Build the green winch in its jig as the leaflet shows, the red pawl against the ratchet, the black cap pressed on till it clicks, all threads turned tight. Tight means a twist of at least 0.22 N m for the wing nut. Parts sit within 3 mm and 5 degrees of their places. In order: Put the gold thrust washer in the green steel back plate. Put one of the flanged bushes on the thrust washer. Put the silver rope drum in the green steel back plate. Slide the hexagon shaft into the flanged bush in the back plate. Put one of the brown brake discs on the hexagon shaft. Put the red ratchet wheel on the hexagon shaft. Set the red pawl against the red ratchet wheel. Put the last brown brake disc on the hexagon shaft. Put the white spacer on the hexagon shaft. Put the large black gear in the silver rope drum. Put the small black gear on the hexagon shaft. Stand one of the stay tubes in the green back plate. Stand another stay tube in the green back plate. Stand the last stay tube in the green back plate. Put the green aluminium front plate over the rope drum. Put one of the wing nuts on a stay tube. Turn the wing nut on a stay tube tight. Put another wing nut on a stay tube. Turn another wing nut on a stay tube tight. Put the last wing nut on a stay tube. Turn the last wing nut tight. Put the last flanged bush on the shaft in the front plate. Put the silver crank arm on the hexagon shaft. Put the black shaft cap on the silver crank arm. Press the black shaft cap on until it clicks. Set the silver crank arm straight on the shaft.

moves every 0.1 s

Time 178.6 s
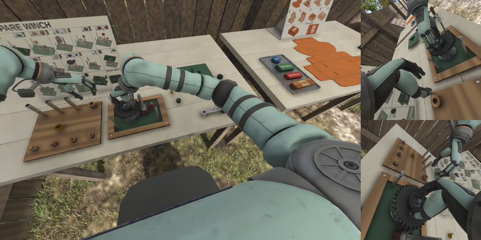C560 R448604325501600498403501523041t512512604i520566605m505566605e542575318 L410596332500600500420500440034t513484605i520437606m505437605e380569250

R501500499
R501498499
Rt503528493
hold
R501498499t503522496i498489499m500490498 L501498498
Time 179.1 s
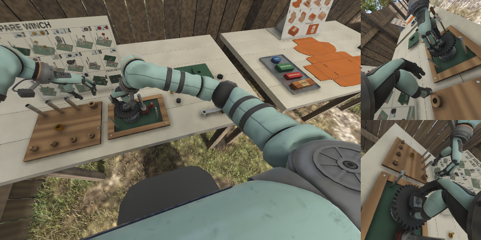C560 R448604325500600498403500523041t512512604i520566605m505566605e542576318 L410596332500600500420500440034t513484605i520437606m505437605e380569250

Rt501508499i499496499m500497499 L502498496
Rt500499500i500501500m500501500 L503499493500501500500
Ri500501500m500501500 L505500485500503500500
R502497499t500499500i500502500m500502500 L507502478500505500500
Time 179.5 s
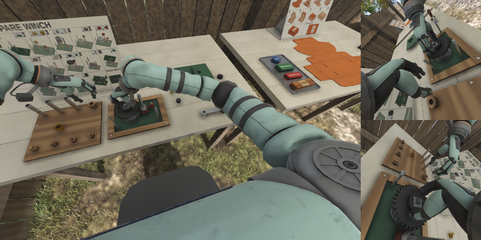C560 R448604325500600498403500523045t512510604i520568606m505567605e542576318 L412597327500600500418500443034t513484605i520437606m505437605e379570248

R502494498t500499500i500502500m500502500 L508506477500505500500
R501489498t500494500i500506500m500506500 L508510479500504500500
R501477499t501492500i500508500m500509500 L506508486500503500500
R502466500t501494500i500505500m500506500 L503504493
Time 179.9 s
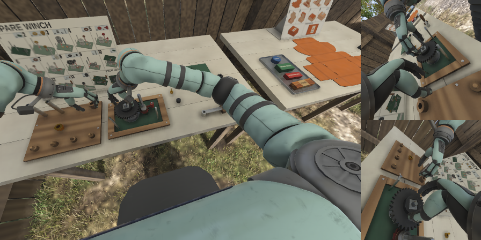C560 R448597325500600498403500523058t512504605i520575606m505575605e542573319 L414601320500600500415500447034t513484605i520437606m505437605e377572241

R504463502500501499500t501498500m500502500
R507464503500502500500m500499500 L501499499
R516473508500503500500
R526485514500505500500
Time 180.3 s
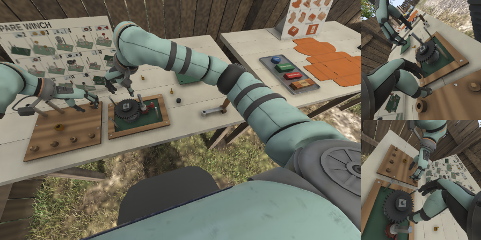C560 R453585328500600498404501527060t513503604i520575606m505575605e544564323 L414601320500600500415500448034t513484605i520437606m505437605e377573241

R535492520500507500500
R542497524500508500500
R545499526500509500500
R546498527500510500500e538503498
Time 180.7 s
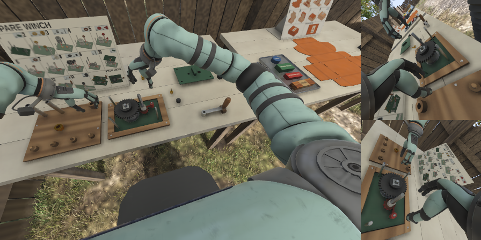C560 R470584339499600498408500539059t513503604i520575606m505575605e559563324 L414601320500600500415500448034t513484605i520437606m505437605e377572241

R546498527500509499500e536503496
R546499526501509499500
R546499527501510500500
R546499527500510500500
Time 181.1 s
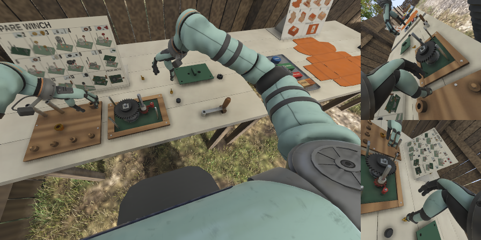C560 R490584351499600499415500552059t513503604i520575606m505575605e576564322 L414601320500600500415500448034t513484605i520437606m505437605e377572241

R545499526500509499500
R545498526500509499500
R545498527500509500500
R545499526500510500500
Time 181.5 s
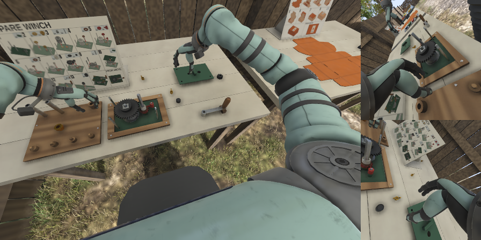C560 R510584363499600499423500564059t513503604i520575606m505575605e589562317 L414601320500600500415500448034t513484605i520437606m505437605e377572241

R545499526501510499500e519500490
R545498527501509499500
R545499527501509499500
R545500526500510500500
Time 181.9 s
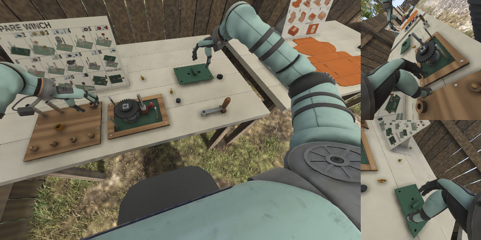C560 R530584376499600499433500574059t513503604i520575606m505575605e598561313 L414601320500600500415500448034t513484605i520437606m505437605e377572241

R545503526500510500500
R544509525501509499500
R540518524501508499500
R537526522501508500500
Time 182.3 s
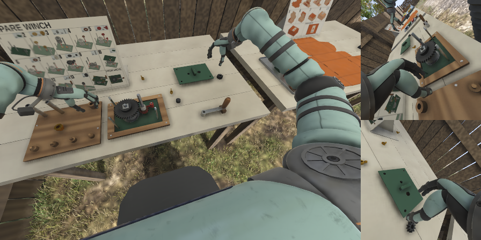C560 R548590387499600499443500582059t513503604i520575606m505575605e602561310 L414601320500600500415500448034t513484605i520437606m505437605e377572241

R535530520501508500500
R533533519501507499500
R528536517501506499500
R522536513500505499500
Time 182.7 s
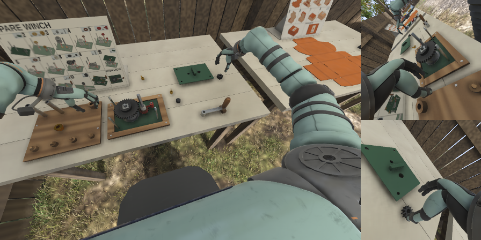C560 R562606396499600500452500588059t513503604i520575606m505575605e601567308 L414601320500600500415500448034t513484605i520437606m505437605e376572241

R513530507500503500500
R506523503501502500500
R502514500
R500505499
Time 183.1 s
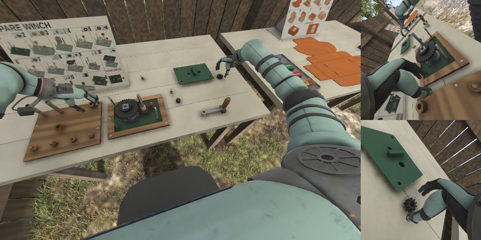C560 R565615397499600500454500589059t513503604i520575606m505575605e600572308 L414601320500600500415500448034t513484605i520437606m505437605e377572241

R499501499
hold
hold
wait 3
R499498498 L499499499
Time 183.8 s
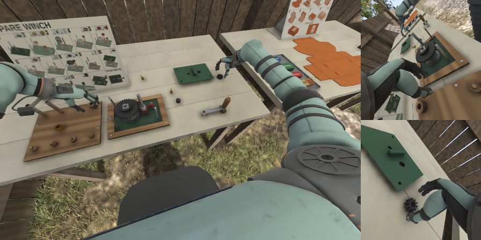C560 R565615397499600500454500589059t513503604i520575606m505575605e599572308 L414601320500600500415500448034t513484605i520437606m505437605e377572241

hold
hold
hold
R500504498t500505500i500496500m500495500
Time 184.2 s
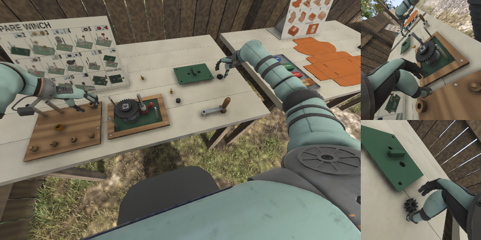C560 R564616397499600500454500589059t513503604i520575606m505575605e599572308 L413601320500600500415500448034t513484605i520437606m505437605e377572241

R500509498
R501509498t500505500i500496500m500495500
R501507499t500504500i500496500m500496500
R500503499t500512499i499494500m500494499
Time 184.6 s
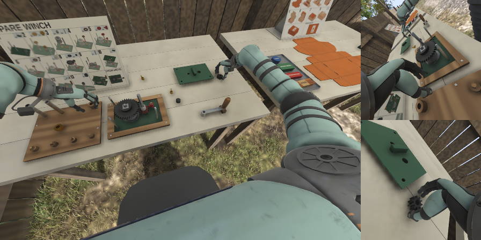C560 R565620397499600500454500589047t513509605i520569606m505568605e599574307 L413601320500600500415500448034t513484605i520437606m505437605e377572241

R499500499t500501500i500499500m500499500
Rt501512499i499494499m500494499
Rt500497500i500500499m500502500
Ri500501500
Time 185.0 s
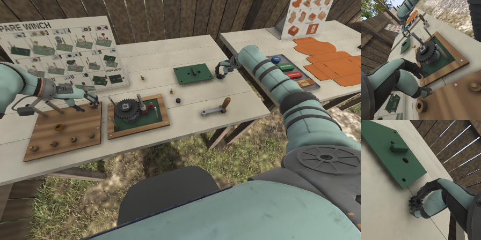C560 R564620397500600500454500589038t513516604i520566605m505566605e599575307 L413601320500600500415500448034t513484605i520437606m505437605e377572241

hold
Rt500502500i500497500m500497500
Rt500505500i500495500
Ri500495500m500496500
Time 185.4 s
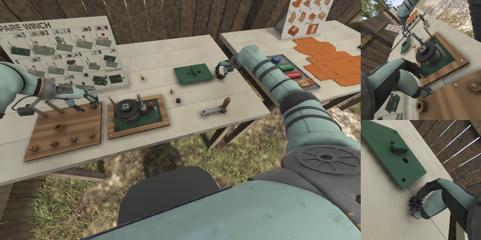C560 R564620397499600500454500589036t513515604i520564605m505564605e599575307 L413601320500600500415500448034t513484605i520437606m505437605e377572241

Rt500504500i500496500m500496500
Rt500504500i500495500m500496500
Rm500496500
Rt500501500i500496500m500496500
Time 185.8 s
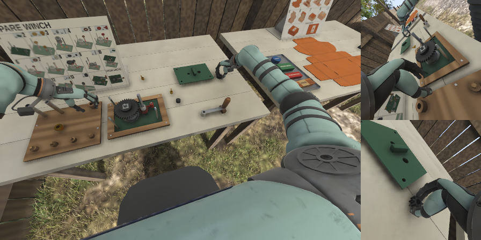C560 R564620397499600500454500589029t513518604i520560605m505560605e599575307 L413601320500600500415500448034t513484605i520437606m505437605e377572241

Rt500498500i500501500m500496500
Rt500503500i500499500m500499500
Rt500509498i500497499m500499499
Rt501515497i500494499m500497499
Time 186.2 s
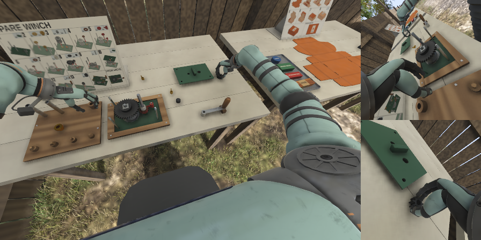C560 R564620397500600500454500589025t513521604i520558605m505559605e599575307 L413601320500600500415500448034t513484605i520437606m505437605e377572241

Ri499494499m500495498
Rt500507499m500495499
Rt500506499
Ri500496499
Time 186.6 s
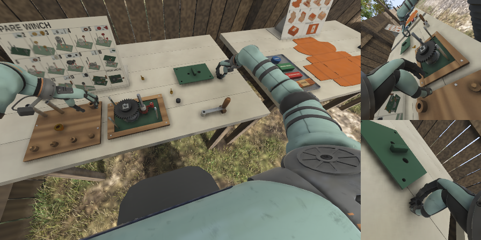C560 R564620397499600500454500589024t513521604i519557605m505558605e599575307 L413601320500600500415500448034t513484605i520437606m505437605e377572241

hold
hold
R500494499
R500488498
R497475496500500499500
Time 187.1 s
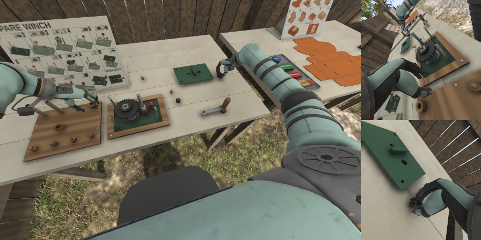C560 R564617397500600500454500589024t513521604i520557605m506558605e599574307 L413601320500600500415500448034t513484605i520437606m505437605e377572240

R492464493
R482458487500499500500t501508498
R474457481500497501500t501510497i500496499
R468460478500497500500t501511497i500495499m500495498
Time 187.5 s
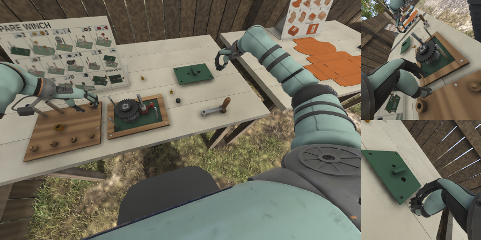C560 R555600391500600500452500588023t513522604i520557605m506558605e603567307 L413601320500600500415500448034t513484605i520437606m505437605e377572241

R466463476500497500500t501511497m499494498
R464464475500496500500
R464465475499496501500i499494499
R461469474499497501500
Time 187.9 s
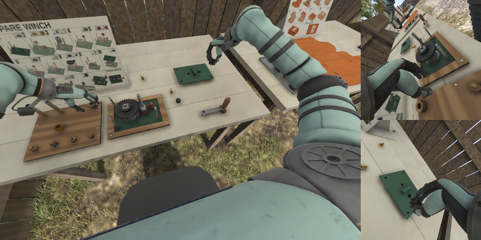C560 R540585381500600500448500585023t513522604i520557605m505558605e603560309 L413601320500600500415500448034t513484605i520437606m505437605e377572241

R459475472499496500500
R457484470500496500500
R455493469500496501500
R455497469499495501500
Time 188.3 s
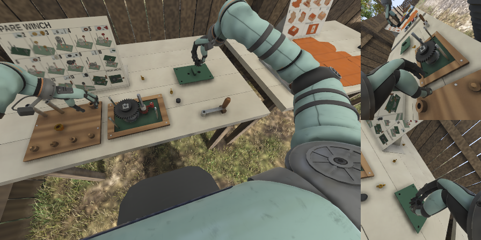C560 R521580368500600500443500582023t513522604i520557605m505558605e597557314 L413601320500600500415500448034t513484605i520437606m505437605e377572241

R455498469499495500500e475505513
R455498469500496500500
R455498469500496501500
R455499468500496501500
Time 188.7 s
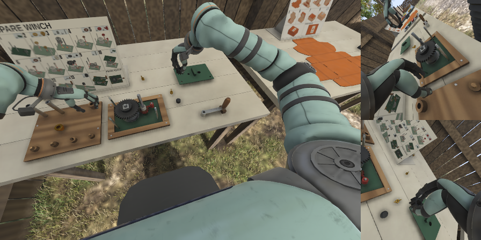C560 R501580355500600500438500578023t513522604i520557605m505558605e586559319 L413602320500600500415500448034t513484605i520437606m505437605e377573241

R456498468500496500500
R456498469500495500500
R455498469500495501500
R456498469499496501500
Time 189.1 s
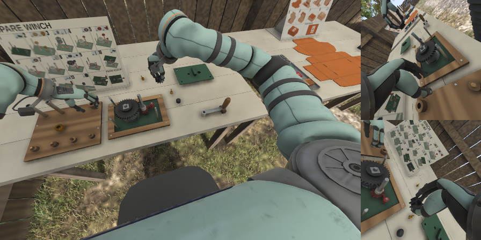C560 R480580341500600500433500574023t513522604i520557605m505558605e570557324 L413602320500600500415500448034t513484605i520437606m505437605e377573241

R458498470499496500500e458501505
R462498473500496500500
R469498478500497501500
R480498485500498501500t500508498i499495498m500496498
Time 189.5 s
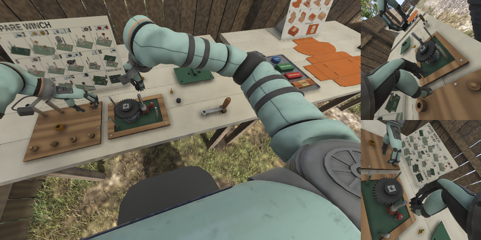C560 R465580330501600500429501571023t513522604i520557605m505558605e554556325 L414601320500600500415500448034t513484605i520437606m505437605e377572241

R489499491t500510498i499494498m500495498
R496503495t500507499i499496499m501497499
R500508498
R502509499m500497499
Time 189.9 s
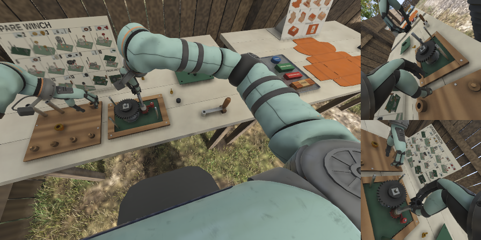C560 R463583329500600500429500570024t513521604i519556605m506558605e550557325 L414601320500600500415500448034t513484605i520437606m505437605e377572241

R502507499i500497499
hold
R501500499
hold
hold
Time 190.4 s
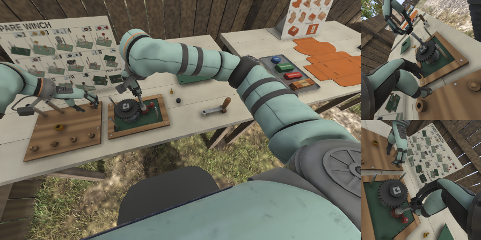C560 R463585329500600500429500570024t513521604i520557605m505558605e551559325 L414601320500600500415500448034t513484605i520437606m505437605e377572241

hold
hold
R502498500
R503498500
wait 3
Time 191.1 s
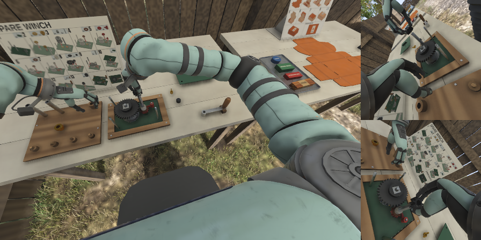C560 R463585329500600500429500570024t513521604i520557605m505558605e551559325 L414601320500600500415500448034t513484605i520437606m505437605e377572241

R502500499500503500500
R502502500500505500500
R501502500500504500500
R501502499
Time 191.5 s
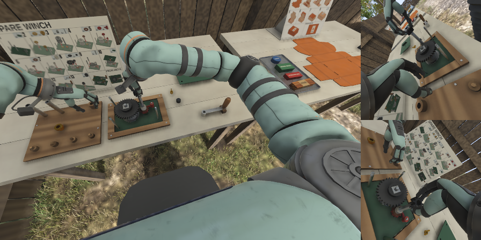C560 R463586329500600500433500574024t513521604i520557605m505558605e551559325 L414601320500600500415500448034t513484605i520437606m505437605e377572241

R501503499
R502504499
R502502499
hold
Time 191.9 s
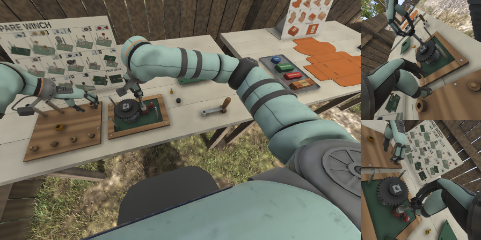C560 R463588329500600500433500574024t513521604i520557605m505558605e551560324 L414601320500600500415500448034t513484605i520437606m505437605e377572241

hold
R501501499
R501505499
R501513499500499500500
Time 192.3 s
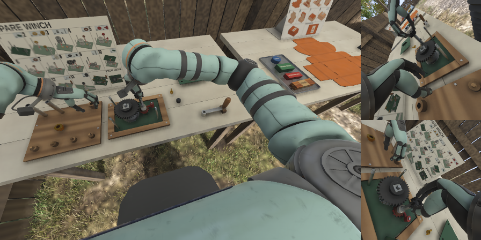C560 R463590329500600500433500574024t513521604i520557605m505558605e551561324 L414601320500600500415500448034t513484605i520437606m505437605e377572241

R502520499500498500500
R502523499
R501523499501498501500
R501520499
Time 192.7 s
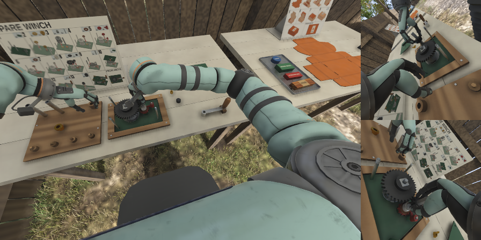C560 R463600329500600500431500572024t513521604i520557605m505558605e553568323 L414601320500600500415500448034t513484605i520437606m505437605e377572241

R502516499500499500500
R502509499
R501503499
R501500500
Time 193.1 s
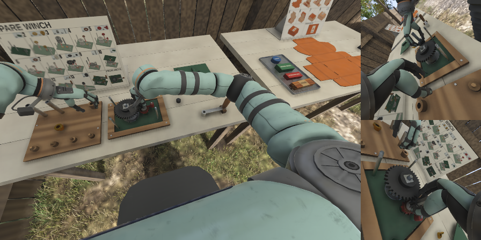C560 R463605329500600500430500572024t513521604i520557605m505558605e553572322 L414601320500600500415500448034t513484605i520437606m505437605e377572241

hold
hold
hold
Rt501504500i500498500m500498500 L500493499500499500500t500496499i500504499m500505500
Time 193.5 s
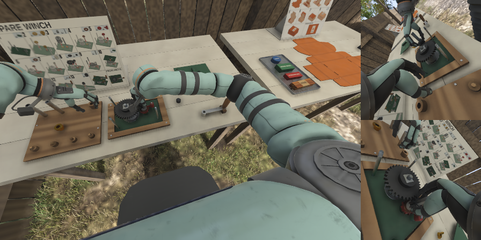C560 R463605329500600500430500572024t513521604i520557605m505558605e553572321 L413601320500600500415500447034t513484605i520437606m505437605e377572241

Rt501500500i500499500m500499500 L499488500500498500500t501486497i499508498m500506499
Rt500499500i500501500m500501500 L495483502500494500500t500497500i500503500m500501500
R501497499t500499500i500502500m500502500 L490480504500490500500t500495499i500502500m500503499
R501493499t499498500i500503500m500503500 L486485505500487500500t502481493i499510497m500511496
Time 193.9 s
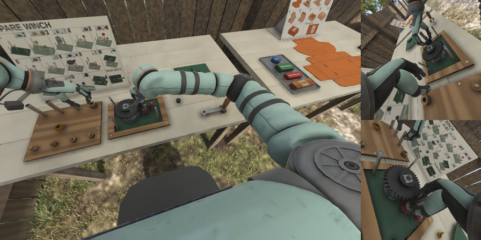C560 R463604329500600500430500572027t513519605i520558605m505560605e553572322 L410594322500600500421500438020t513476603i520443605m505442604e375568240

R501488499500499500500t500497500i500503500m500503500 L483493506500484500500t500503501i500500501m500501501
R501477499t500492500i500508500m500508500 L481497507500482500500i500497501
R501466499 L480498507501482501500
R501463499 L481499507501482501500
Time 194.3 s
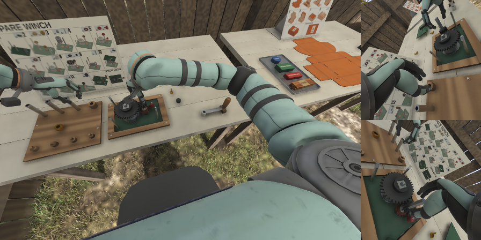C560 R463593329500600500430500571042t513512605i520566605m505567605e552566323 L401594325500600500441500420023t513479605i520442605m505442605e374566238

R502467499i500503500 L481498507500482500500m500499500
R502478500e498491502 L481498507500482500500
R503489503500499500500 L482498507500482501500
R506496511500497500500 L482499507500483501500
